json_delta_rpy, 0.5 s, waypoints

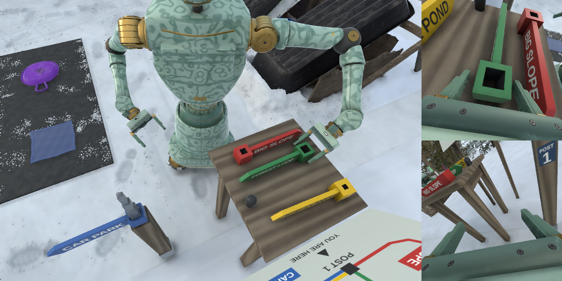R 310 -215 695, 66 68 -31, 62 -73 -28, 110. L 440 427 774, 32 -70 -64, -91 -42 0, 82. Base. Camera 923 35 1565, -56 1 -83, 0 100 1

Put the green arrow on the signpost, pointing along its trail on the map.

{"right": {"position": {"x": 0.3, "y": 0.3, "z": -0.1}, "rotation": {"roll": 0.1, "pitch": -0.1, "yaw": 0.0}}, "left": {"position": {"x": 2.8, "y": -4.8, "z": -11.9}, "rotation": {"roll": -0.3, "pitch": 0.5, "yaw": -0.4}}, "base": {"forward": 0.0, "left": 0.1, "turn_left": 0.0}}
